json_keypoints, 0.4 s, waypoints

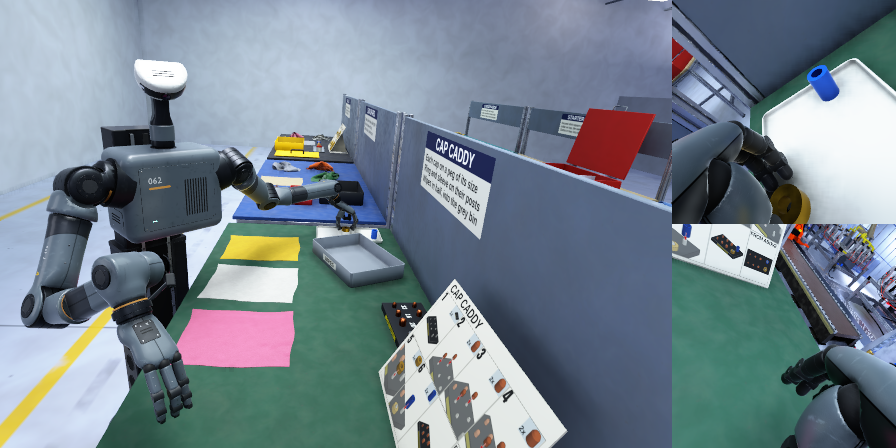R 568 -273 130, 0 0 -100, 100 0 0, 96, tips 17 -13 122, 29 106 123, 6 107 125, -18 107 121. L 19 872 23, -1 1 -100, -53 -85 0, 48, tips 17 -14 123, 27 -79 125, 6 -79 125, -13 -40 67. Base. Camera 1164 -517 665, -62 71 -33, 74 67 6
{"right": {"points": [567.6, -273.3, 250.5, 509.6, -273.4, 130.5, 625.6, -273.3, 130.5], "thumb": [16.8, -12.7, 121.9], "index": [29.1, 106.0, 123.5], "middle": [5.6, 107.0, 124.6], "ring": [-18.0, 106.8, 121.1]}, "left": {"points": [21.0, 871.3, 142.8, 1.2, 843.0, 22.9, 37.6, 900.9, 22.8], "thumb": [16.9, -14.5, 123.2], "index": [26.5, -79.4, 124.6], "middle": [5.6, -79.4, 124.8], "ring": [-13.1, -40.3, 66.7]}, "base": [0.0, 0.0, 0.000]}

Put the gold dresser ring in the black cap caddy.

{"right": {"points": [567.7, -273.4, 250.4, 509.7, -273.5, 130.4, 625.7, -273.4, 130.3]}, "left": {"points": [21.0, 871.2, 142.8, 5.1, 849.0, 22.9, 33.8, 894.6, 22.8], "thumb": [16.9, -21.8, 123.2], "index": [26.2, -71.2, 124.6], "middle": [5.6, -71.0, 124.8], "ring": [-13.2, -40.4, 66.3]}}
